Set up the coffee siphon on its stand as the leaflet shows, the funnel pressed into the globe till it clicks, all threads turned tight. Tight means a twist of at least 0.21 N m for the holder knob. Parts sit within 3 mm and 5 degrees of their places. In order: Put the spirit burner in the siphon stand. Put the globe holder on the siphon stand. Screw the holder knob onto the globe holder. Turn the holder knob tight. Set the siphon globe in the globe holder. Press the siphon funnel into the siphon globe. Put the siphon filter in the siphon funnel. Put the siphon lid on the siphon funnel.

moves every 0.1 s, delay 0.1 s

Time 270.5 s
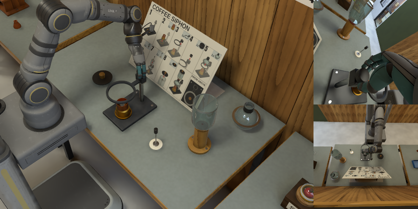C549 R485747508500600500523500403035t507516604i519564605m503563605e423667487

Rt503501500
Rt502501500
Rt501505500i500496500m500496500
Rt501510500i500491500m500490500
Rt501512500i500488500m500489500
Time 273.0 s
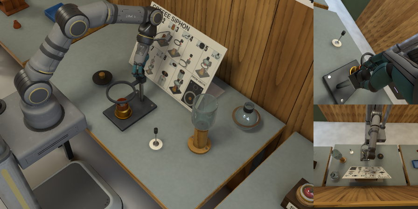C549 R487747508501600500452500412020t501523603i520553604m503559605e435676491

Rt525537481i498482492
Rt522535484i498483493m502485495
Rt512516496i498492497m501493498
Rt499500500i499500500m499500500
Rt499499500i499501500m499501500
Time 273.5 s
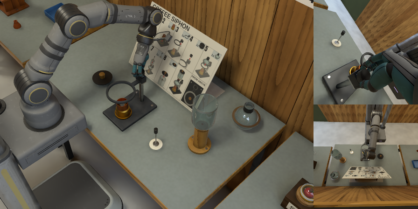C549 R487747508501600500452500413021t502522603i521553605m503559606e434676491

Rt500498500i499502500m499502500
Rt501498500i498503500m500502500
Rt500497500i499503500m500504500
Rt505491500i499510500m501508500
Rt508493501i499511500m501506500
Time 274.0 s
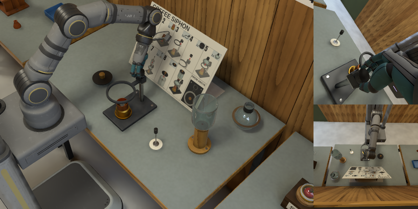C549 R486747508500600500451500413029t501519603i519558605m502562606e434676491

Rt509496501i498508500m501502500
Rt507499500i499501500m501498499
Rt504501500i499498500
hold
hold
R501489500500497500500t501495500i500504500m500505500
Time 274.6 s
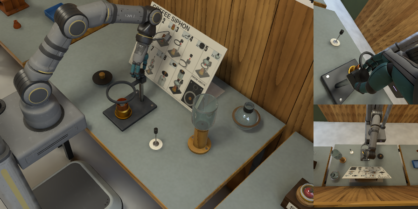C549 R486747508500600500450500413039t511513604i518566605m503565605e434676491

R502476500500493500500t501490500i500510500m500510500
R509462500500482500500t501485500i500515500m500515500
R517456500500471500500
R530457501500462500500t500492500
R540462502500459500500i500502500m500503500
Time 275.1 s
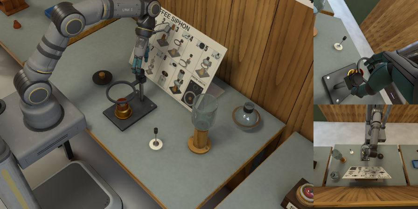C549 R487739508500600500460500408061t513503604i518577605m503576605e432673490

R549473504500458500500
R555484505500457500500
R559498507499457500500
R558509508500459499500
R550516508500465499500
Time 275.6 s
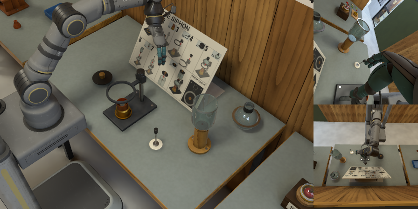C549 R506727510499600501522501402071t512497604i518581605m503581605e434675490

R538517506500472499500e513509496
R524513504500482499500
hold
hold
hold
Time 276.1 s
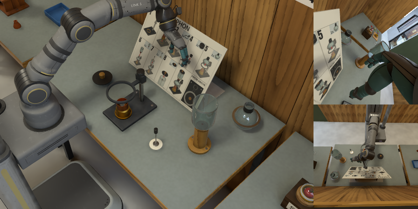C549 R521732512499600500555500417071t512497604i518581605m503581605e439679490

hold
hold
B501493500
B503481500
B504467500
B506454500
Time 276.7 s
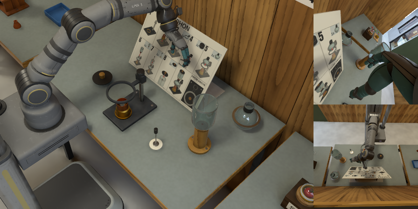C549 R523732511500600500556500417071t512497604i518581605m503581605e441679488

B507444501
B509437501
B509433500
B509433500
B508436500
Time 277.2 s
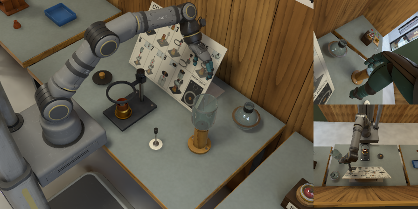C549 R545732493500600500556500417071t512497604i518581605m503581605e463679470

B508442500
B506451500
B505463500
B503477500
hold
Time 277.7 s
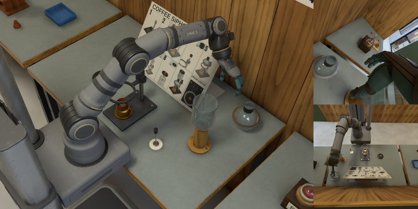C549 R566732475500600500556500417071t512497604i518581605m503581605e483679453

hold
hold
hold
hold
hold
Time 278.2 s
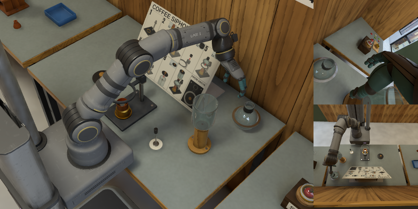C549 R568732474500600500556500417071t512497604i518581605m503581605e485679451

R509508502500493500500
R519517503500485500500
R532530504500475500500
R540538505500467500500
R542546509500463500500
R539548512500462499500
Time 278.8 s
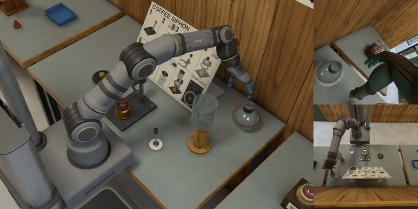C549 R576739475499600500572500431071t512497604i518581605m503581605e489682451

R531544513501467499500
R523535512501474499500
R513522508501484499500
R507511505
hold
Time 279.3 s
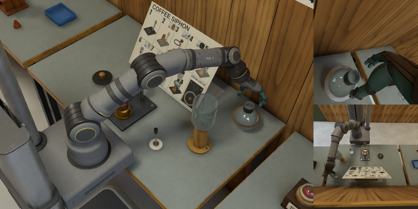C549 R588755480500600500594500467071t512497604i518581605m503581605e495689449

hold
hold
hold
R500510499t500507500i500494500m500494500
R501520499t500513500i500488500m500488500
R501528499t500513500i500488500m500488500
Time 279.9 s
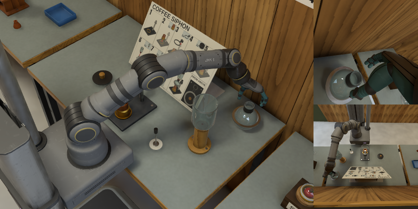C549 R588756480500600500595500469069t512498604i518580605m503580605e496690449

R501528499t500513500i500488500m500488500
R500520499t500507500i500492500m500492500
Rt501509500i500494500m500497500
R500504500t500499500i500499500m500499500
Rt500501500i500498500m500499500
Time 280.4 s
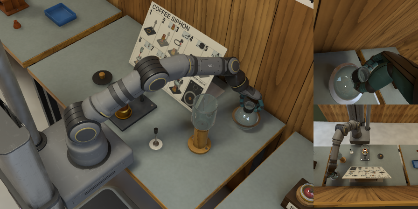C549 R588765480500600500595500469037t513514604i518564605m504564605e497693450

Rt501515497i500489498m500494499
Rt503531491i499479494m500489497
Rt504537486i499475492m500487496
Rt504533487i499476492m500489496
Rt503532489m501488497
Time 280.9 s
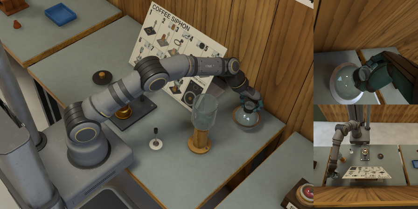C549 R588765480500600500595500469031t513518604i517562605m503561605e497693450

Rt502527491i500479494m501490497
Rt502523493i500483495m501492498
R500498500t501516496i500488498m501495499
R499486500500498500500t500510498i499491499m500497500
R497471500500495500500t500507499i499493499m500498500
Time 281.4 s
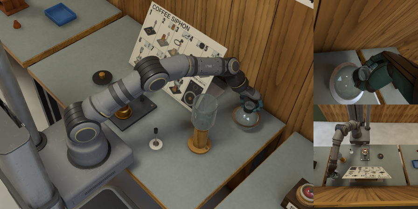C549 R588765480500600500595500469031t513517604i518561605m503561605e497693450

R489452501500490500500t500505499i499494499
R480440503500486500500t500505499i499495499m500498499e479461479
R469435506500484500500t500507499
R460437508500483501500t501511498i499492498m500497499
R451443511500483501500t501517497i500489498m501496499
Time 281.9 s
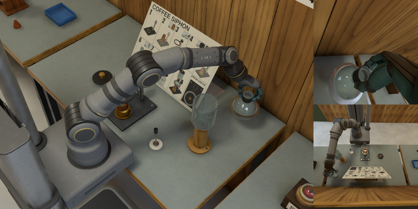C549 R583748481501600500598500481034t512515604i518561606m503561605e491682444

R445449513500483501500t502519496i500487497m501495499
R440455516500484501500t502520496
R437461518500484501500t501519496m500494499
R434467521500484501500t501517496
R432473523500484501500t501515497i499489498
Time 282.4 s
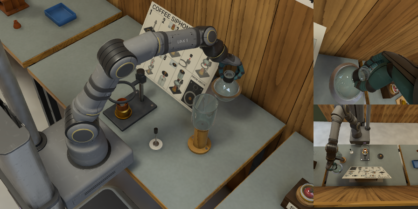C549 R562728486500600500600500504032t513517605i519561605m504561605e473666437

R431479526500485501500t501513498i499490498m500495499
R433484527499486501500t501511498i499492498m500496499
R442490525499488501500t501509499m500497499
R455494520500490501500t501508499i499494499
R472498513m501498499
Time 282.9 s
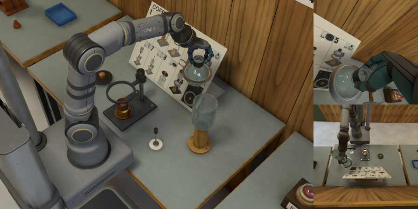C549 R535719495500600500597500524033t512516605i518561605m503561606e453659435

hold
R495500502500499500500
hold
R500500500t501510498m500497499
hold
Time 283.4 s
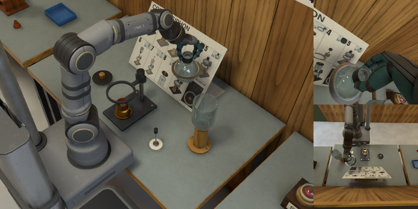C549 R528718499500600500595500530033t513515605i518561606m504561605e448659434

Ri499493498 B496499500
Rt501512498i499491498 B486496500
Rt501514497i499490498m500496499 B470492500
Rt501516497i500489498m500495499 B456488500
Rt501517496 B446485500
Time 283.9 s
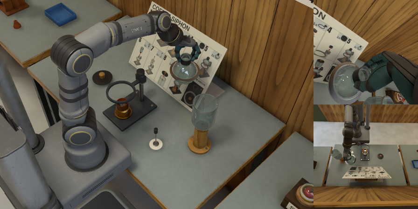C549 R526719495500600500595500530033t513516605i517561605m503561605e446659429

B442484500
Rt501515497 B443485500
Rt501513498i499490498 B450487500
Rt501512498i499491498m501496499 B462490500
B478494500
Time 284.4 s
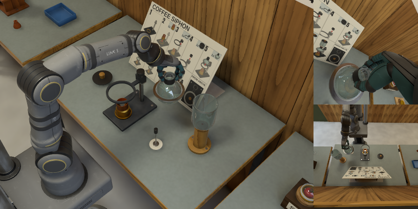C549 R512718472500600500595500530032t513516604i518561606m503561605e431659406

Rt500511498i499492498
Rm500497499
Rt500510498i500493499
Rt501511498i500492499
Rt501513498m500496499
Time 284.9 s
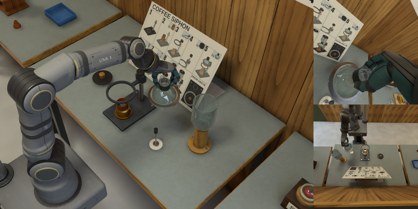C549 R508718466500600500595500530033t513515605i517561605m504561605e428659401

Ri499491498
Rt501512498
Rt501511498i499492498
Rt500510498i500493498m501497499
hold
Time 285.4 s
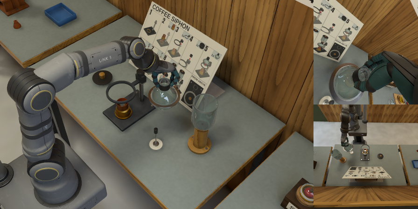C549 R508718466500600500595500530033t513516605i517561606m503561605e428659401

Rt500511498
Rt501515497i499491498m500496498
Rt501517497i499489498m500495499
R495501505500498500500t502518496m500495498
R485502514500496500500t502518496i499488498
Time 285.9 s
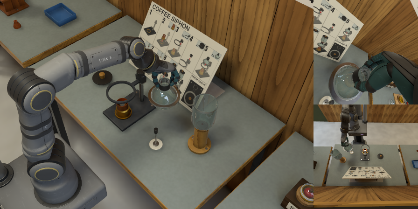C549 R508718466500600500595500530033t512515604i518561605m504561605e428659401

R470503525500492500500t501517496
R456505533500489500500t501515497i499489498m500495499
R444507536500487500500t501514497i500490498
R437508534500486500500t501513498i500491498m500496499
R434509533500487500500t501512498
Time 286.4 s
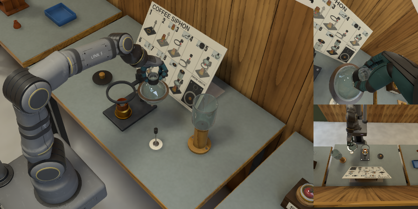C549 R496720475500600500592500540032t513516604i517561606m503561605e425659401

R435510533500488501500t501510498i499492498
R443510533500489501500i499493498m501497499
R455509530500491501500t501510498
R470507523t501512498i500492498
Rt501517497i500489498m500495499
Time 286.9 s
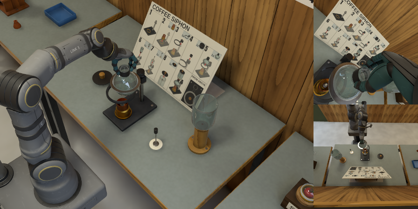C549 R471724488500600500584500554033t513515604i517561605m504561605e421659401

R494502506t501519496i500488498
Ri499488497m500494498
Rt501517496i499488497
Rt501514497i499490497m500495498
Rt501513498i499491498
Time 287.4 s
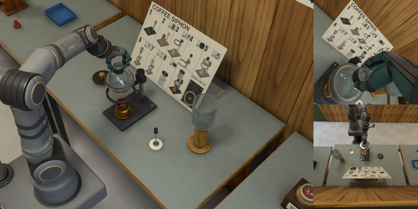C549 R467725491500600500583500556032t513516604i518561605m503561605e422659402

Rt501513498m501496499
Rt501514497
R502500499t501515497
Rm500496499
Rt501514497
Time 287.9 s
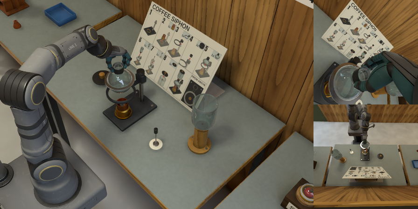C549 R467725491500600500583500556033t513516605i518561605m504561605e422659402

hold
hold
R499511501
R498523502
R498534502
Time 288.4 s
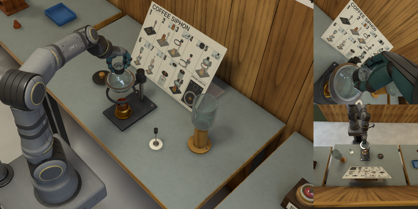C549 R467725491500600500583500556032t513516604i518561605m503561605e422659402

R499537501
R500532500
R500524500
R500517500
R500512500
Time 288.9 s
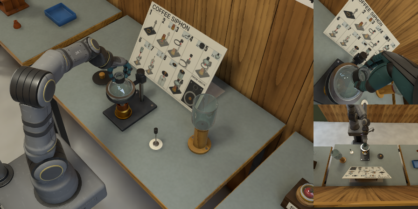C549 R467737491500600500583500556032t513516604i518561605m503561605e428659405

hold
R501504500
hold
hold
hold
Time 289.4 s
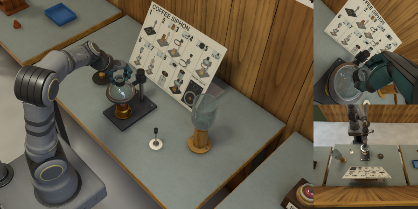C549 R467741491500600500583500556032t513516604i518561605m503561605e430659406

Rt500512498i500493499
Rt499499502i500509500m500505500
Rt499479500i500530495m500520499
R500501500t502461491i500541489m500537493
Rt500460486i500538486m500542487
Rt500470484m500530488
Ri500512492
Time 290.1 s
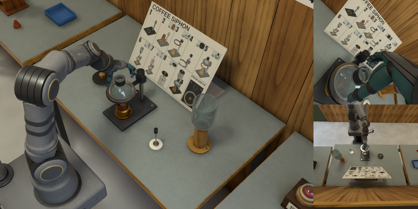C549 R467741491500600500583500556081t513484600i518598597m503593600e430660406

Rt500494495m500507495
Rt501498498
R501494500
R501482500t500499499
R505468497m500501500
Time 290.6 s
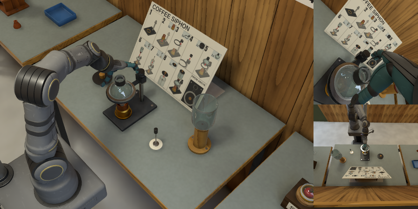C549 R467741491500600500583500556081t513469590i518610590m503610591e430659406

R512456492500501500500
R523452486
R536455479500502500500
R546463473500502500500
R553470469500502500500
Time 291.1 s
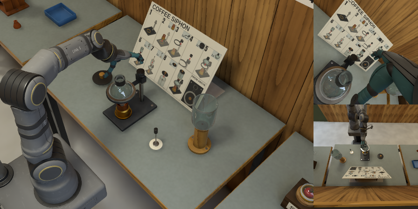C549 R473725488500600500583500555081t513469589i518610590m503611591e422659401

R557478467500502500500
R559483466500502500500
R561489467500502500500
R562493467
R563498468500502500500
